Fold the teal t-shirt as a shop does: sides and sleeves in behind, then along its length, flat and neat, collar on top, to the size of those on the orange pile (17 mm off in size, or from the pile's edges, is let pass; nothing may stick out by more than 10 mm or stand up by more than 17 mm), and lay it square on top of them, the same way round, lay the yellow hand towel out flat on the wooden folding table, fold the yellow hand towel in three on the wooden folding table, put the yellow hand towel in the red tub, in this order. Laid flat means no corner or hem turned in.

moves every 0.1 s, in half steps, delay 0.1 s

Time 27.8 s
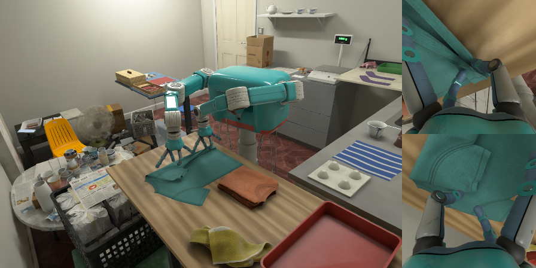C528 R460668496495600495563499422028t500479623i596500608m500521623r404500608e459611571 L496688559509599489438514577015t500514623i596500608m500485623r404500609e533603514

Lt500495500m500505500
Lt500495500m500506500
Lt500495500m500506500
Lt500495500m500506500
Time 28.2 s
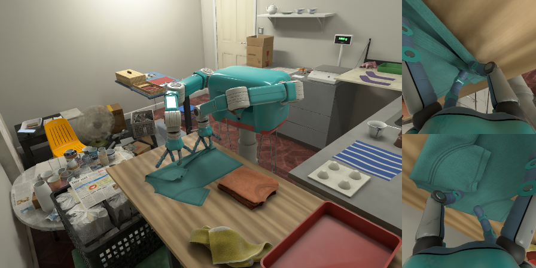C528 R460668496495600495563499422028t500479623i596500608m500521623r404500608e459611571 L496688559509599489438514577002t500507623i596500608m500491624r404500609e533603514

Lt500494499m500508501
Lt500493499m500509500
Lt500495498m500510498
Lt500485491i499500502m500525486r502500502
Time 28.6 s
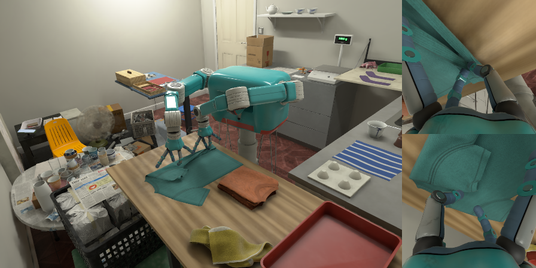C528 R460668496495600495563499422028t500479623i596500608m500521623r404500608e459611571 L496688559509599489438514577000t500505625i596500608m500492627r404500609e533603514

Lt500474480i497500503m500541470r505500504
Lt500467473i495500504m500548457
Lt500468473i495500504r505500504
L503498500i495500504m500547456r505500504
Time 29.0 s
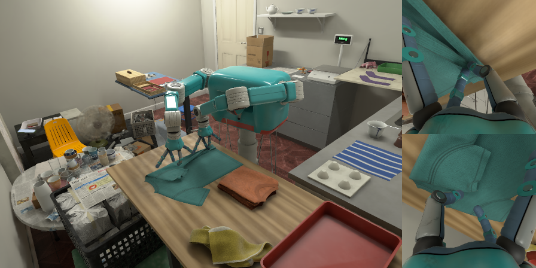C528 R460668496495600495563499422028t500479623i596500608m500521623r404500608e459611571 L496688559509599489438514577000t500506625i593500611m500495627r408500612e533603514

Li495500504r505500504
Li494500504r506500504
Lt500470475i494500504r506500504
L501498498i494500504r505500503
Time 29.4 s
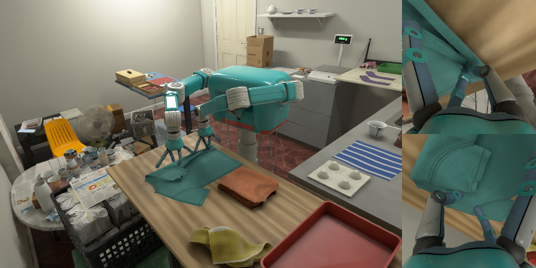C528 R460668496495600495563499422028t500479623i596500608m500521623r404500608e459611571 L496688559509599489438514577000t500503624i587500616m500495627r414500617e533603514

Li494500503r505500503
Li494500503
Li495500503r504500502
Lt500472476i495500503
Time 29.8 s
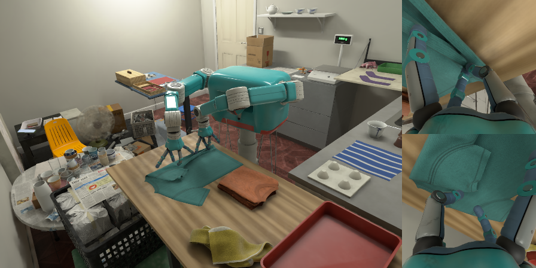C528 R460668496495600495563499422028t500479623i596500608m500521623r404500608e459611571 L496688558509599489438514577000t500502623i580500620m500495627r419500620e533603514

hold
Lr502500501
Li499500500r502500501
hold
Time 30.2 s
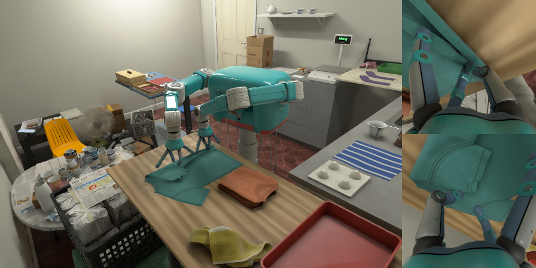C528 R460668496495600495563499422028t500479623i596500608m500521623r404500608e459611571 L496688558509599489438514577000t500502623i576500622m500495627r421500621e533603514

Lr502500501
Li499500500
L502496501
L502492501500500503500
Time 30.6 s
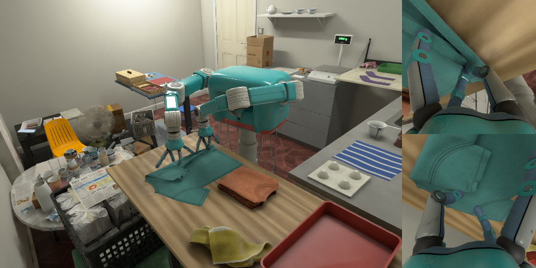C528 R460668496495600495563499422028t500479623i596500608m500521623r404500608e459611571 L496688558509599489438514577000t500502623i575500622m500495627r423500622e533603514

L500486503502500504500
L501482506505500504500
L500480507506500505500
L498478506506500505500
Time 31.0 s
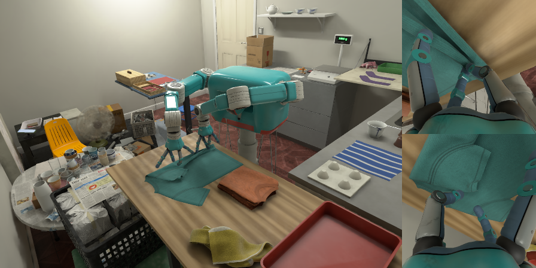C528 R460668496495600495563499422028t500479623i596500608m500521623r404500608e459611571 L496685559506599492437510577000t500502623i575500622m500495627r423500622e535601512

L498476506506500505500
L497474508506500505500
L496474509504500505500
L496476509504500505500
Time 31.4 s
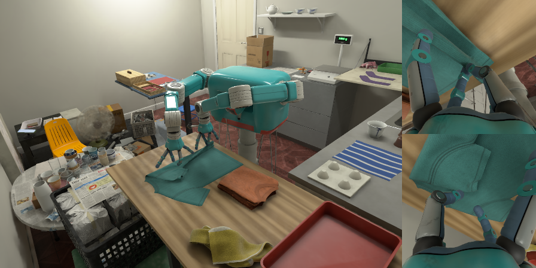C528 R460668496495600495563499422028t500479623i596500608m500521623r404500608e459611571 L495681560503600496437505578000t500502623i575500622m500495627r423500622e536599510

L496478509505500504500
L497480508505500504500
L496484505
L499490502502500501500
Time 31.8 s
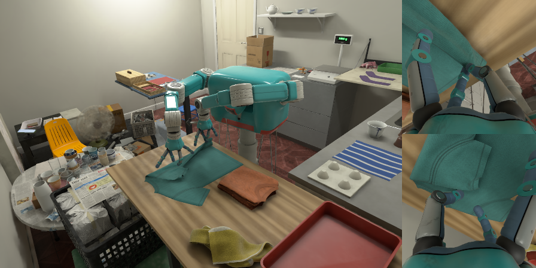C528 R460668496495600495563499422028t500479623i596500608m500521623r404500608e459611571 L494677562500600499437501578000t500502623i575500622m500495627r423500622e537597509

hold
hold
hold
L507500498502500501500
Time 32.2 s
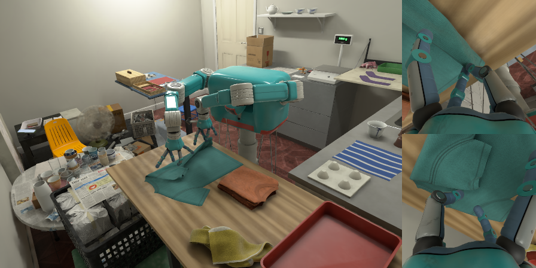C528 R460668496495600495563499422028t500479623i596500608m500521623r404500608e459611571 L493676562500600500437500578000t500502623i575500622m500495627r423500622e537597509

L510502493505500504500
L512504487505500506500
L515506484507500508500
L516508485508500506500
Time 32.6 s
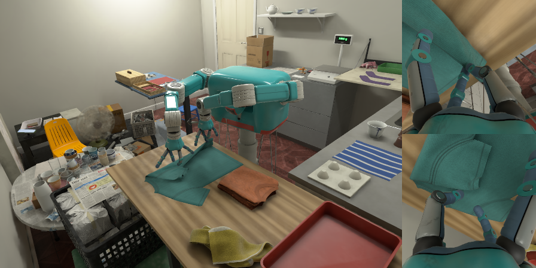C528 R460668496495600495563499422028t500479623i596500608m500521623r404500608e459611571 L495677560497600503437496578000t500502623i575500622m500495628r423500622e539597506

L518510483510498507500
L515510484510498507500
L515512484511500508500
L515514486511500508500
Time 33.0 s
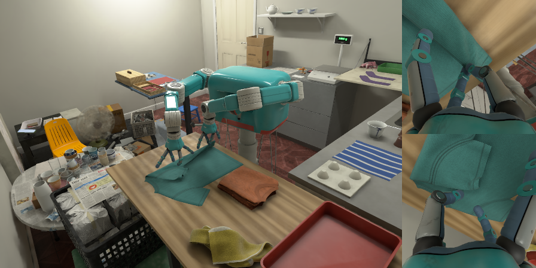C528 R460668496495600495563499422028t500479623i596500608m500521623r404500608e459611571 L498679556492599509437488577000t500502623i575500622m500495628r423500622e544599498

L514516488513500510500
L511518488512500511500
L510518490512500511500
L510516493511500508500
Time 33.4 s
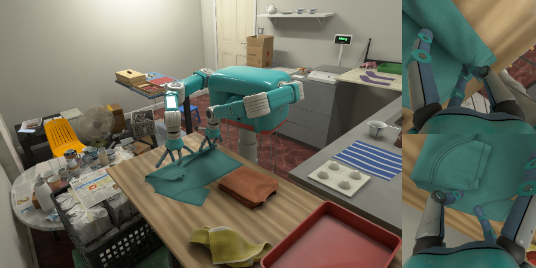C528 R460668496495600495563499422028t500479623i596500608m500521623r404500608e459611571 L500684553484597519439475575000t500502623i575500622m500494628r423500622e552604490

L509516494510500507500
L506514495508500506500
L504510498506500505500
L503504500505500504500
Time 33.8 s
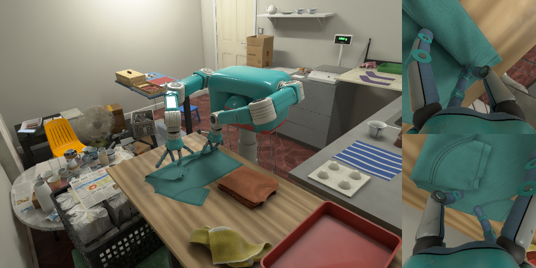C528 R460668496495600495563499422028t500479623i596500608m500521623r404500608e459611571 L502687552480594526440467573000t500501623i575500622m500494628r423500622e556608486

hold
L502498501
hold
Lt500473478i501500500m500546457
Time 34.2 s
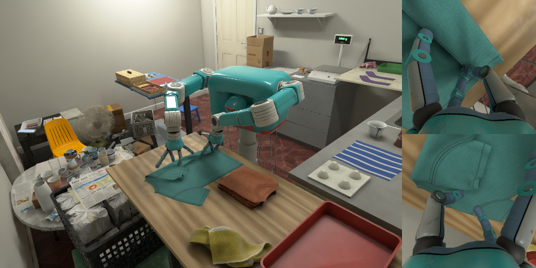C528 R460668496495600495563499422028t500479623i596500608m500521623r404500608e459611571 L502688551478594527440466572000t500501623i575500622m500494628r423500622e556609485

L502496501t500483485i506500497m500536471r495500497
L503496500t500504498i512500494m500513488r486500492
L503496500499502502500t500516500i517500489m500487497r485500491e499492502
L503496500t500520501i514500491m500480498r488500492
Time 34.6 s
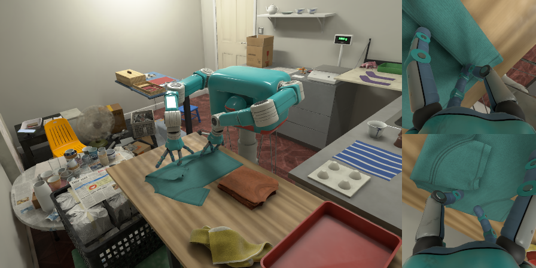C528 R460668496495600495563499422028t500479623i596500608m500521623r404500608e459611571 L502688551479594527440466572000t500502622i579500620m500495627r419500619e556609485

L503494500t500519501i511500492m500481495r493500495
L505494496498500499500t500509500m500489498
L510488490497500498500t500501500i504500497m500497499r497500497
L515480484495500496500m500501501r496500497
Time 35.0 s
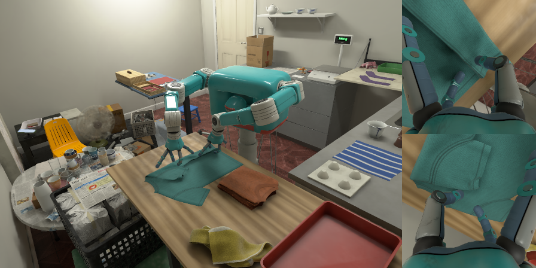C528 R460668496495600495563499422028t500479623i596500608m500521623r404500608e459610571 L503687550479594526441466573032t500523623i595500609m500478622r407500611e557606485

L514476481495500496500
L513476482494500495500
L513476482492500494500
L512476484492500494500
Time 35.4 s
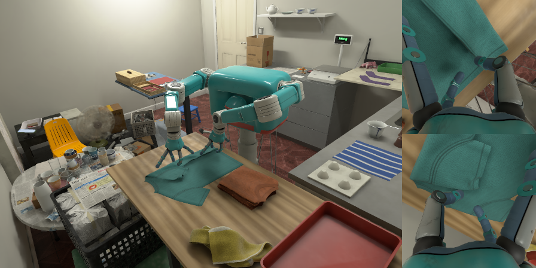C528 R460668496495600495563499422028t500479623i596500608m500521623r404500608e459610571 L506683546482596522440471575028t500521623i597500608m500479623r404500609e559601484

L512476484492500494500
L511474486490500493500
L510474487492500491500
L508476489493500492500
